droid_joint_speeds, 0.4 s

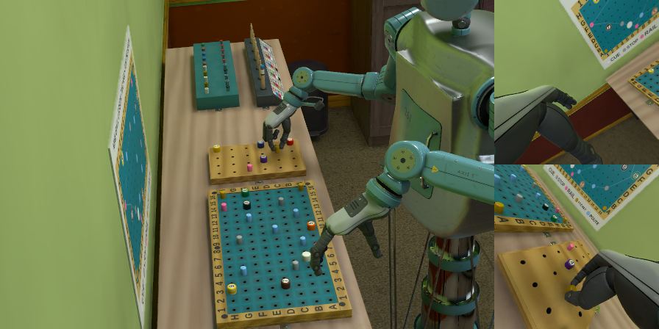R joints -16 35 43 77 72 -65 -61, 288 -592 46, 6 1 -100, 98 17 6, 4, tips 15 32 124, 16 59 126, 6 43 74. L joints 88 84 -80 129 66 -69 50, 416 344 328, 0 0 -100, -100 0 0, 96, tips 15 12 123, 21 -106 124, 4 -106 125. Torso joints 440. Base. Camera 815 1382 1189, -18 -84 -51, -97 25 -6

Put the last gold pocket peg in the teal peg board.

[-0.16, -0.04, 0.07, 0.46, -0.08, -0.09, 0.36, 1.00, 0.000, 0.010, -0.002, 0.000, -0.008, -0.002, 0.000, 0.001, -0.013, 0.00, 0.00, 0.00, 0.00, 0.00, 0.00, 0.00, 0.00, 0.000, 0.000, 0.000, 0.000, 0.000, 0.000, 0.000, 0.000, 0.000, 0.000, 0.000, 0.000, 0.000]
